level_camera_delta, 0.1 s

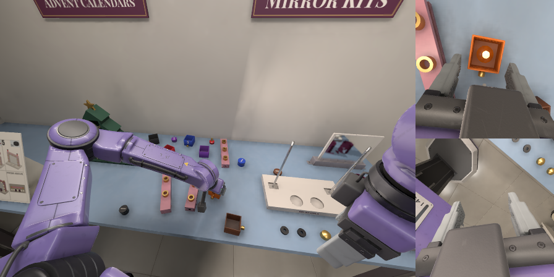R 220 284 94, 0 100 0, 79 0 62, 72. L 27 555 366, 19 90 38, 89 0 -46, 72. Base. Camera 1468, 0 62 78, 100 0 0

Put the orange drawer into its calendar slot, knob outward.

R500500500 L501519500504500498500 B500500500
